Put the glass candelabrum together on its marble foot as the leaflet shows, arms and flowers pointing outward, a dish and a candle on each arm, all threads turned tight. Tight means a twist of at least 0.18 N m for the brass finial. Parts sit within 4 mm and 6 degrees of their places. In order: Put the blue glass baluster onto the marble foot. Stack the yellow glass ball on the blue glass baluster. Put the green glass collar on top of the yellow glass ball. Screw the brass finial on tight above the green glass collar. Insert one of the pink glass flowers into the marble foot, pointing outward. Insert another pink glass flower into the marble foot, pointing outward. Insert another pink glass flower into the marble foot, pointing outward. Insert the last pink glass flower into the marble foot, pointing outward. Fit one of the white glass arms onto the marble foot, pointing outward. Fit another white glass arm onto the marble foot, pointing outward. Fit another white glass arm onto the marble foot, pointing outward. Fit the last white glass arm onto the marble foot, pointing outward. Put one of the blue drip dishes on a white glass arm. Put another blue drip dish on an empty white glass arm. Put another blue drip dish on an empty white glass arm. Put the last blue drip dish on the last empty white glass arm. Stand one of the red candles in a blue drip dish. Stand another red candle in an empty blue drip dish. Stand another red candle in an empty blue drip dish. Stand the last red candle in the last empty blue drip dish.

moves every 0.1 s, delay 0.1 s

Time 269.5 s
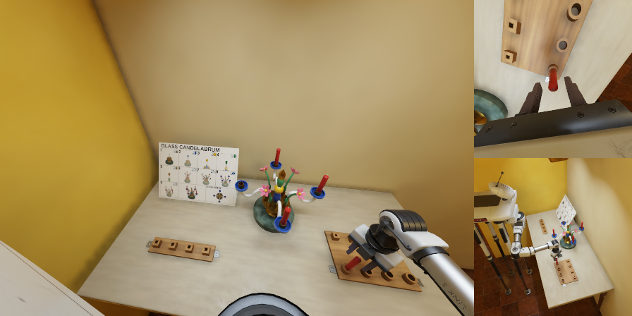C538 R599648301501600500540500408045e587582211

R500510500
hold
hold
R500500500
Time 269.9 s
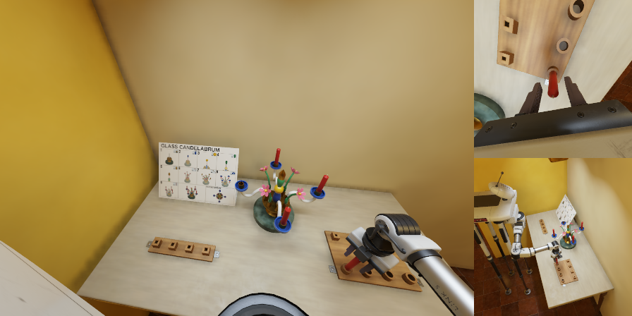C538 R599652301502600500540499408045e587584212

R500500500500500500460
R500500500500500500460
R500500500500500500460
hold
R500500500500500500462
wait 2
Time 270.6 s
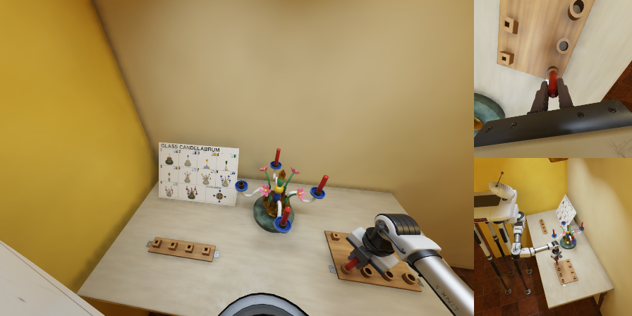C538 R599652301502600500540499408017e587584212

hold
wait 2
R500492500
R500484500
R499479500
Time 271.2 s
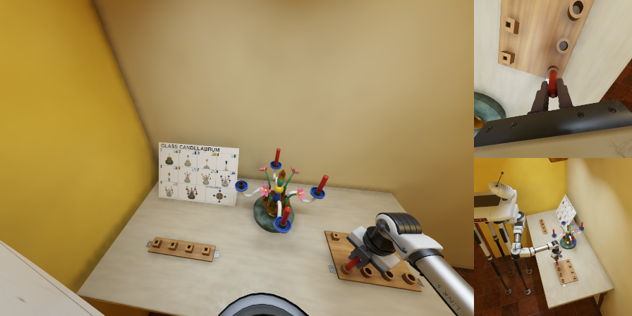C538 R599649301502600500540499408017e587584212

R498477500
R493472504499500500500
R484466508
R473460515498500501500
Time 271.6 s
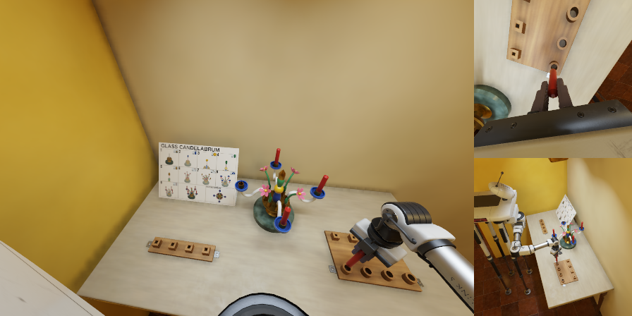C538 R597638302502600500540499408017e587578212

R465456520498500501500
R460455522497500500500
R458456523
R457456525498500501500
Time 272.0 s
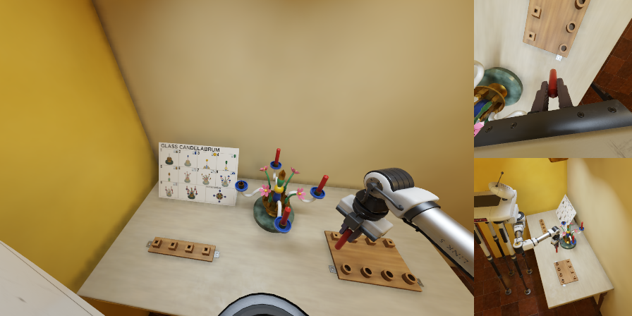C538 R581619311502600496540496409017e590567221

R457457526498500501500
R457458528
R456459529499500500500
R456461531500500500500
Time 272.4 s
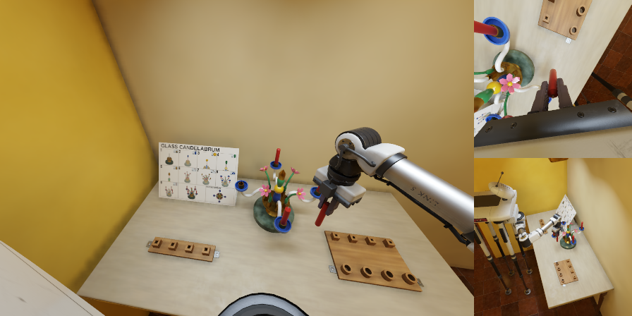C538 R563601323501600495540495409017e590555238

R456464533501500499500
R456467537502500499500
R455471540503500499500
R453479542503500499500
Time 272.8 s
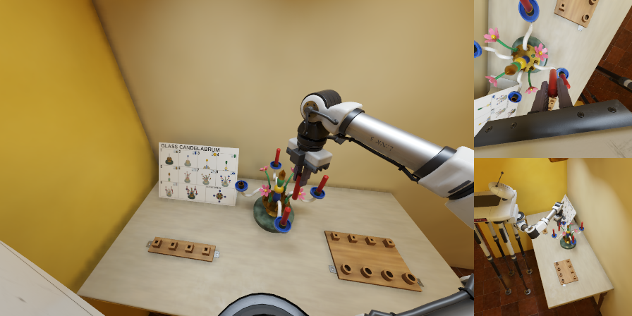C538 R544586338503600496540495409017e585544259

R451488543503500499500
R450501542503499499500e477503555
R450514540e477514555
R453526535501500501500e477516549
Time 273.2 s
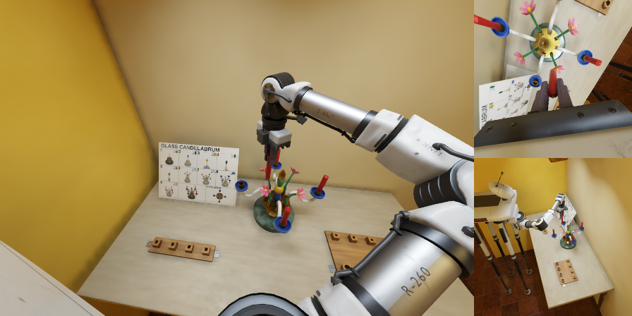C538 R522582356504600499541498409017e575539282

R458532529
R468533521500500501500
R479531514
R489526508
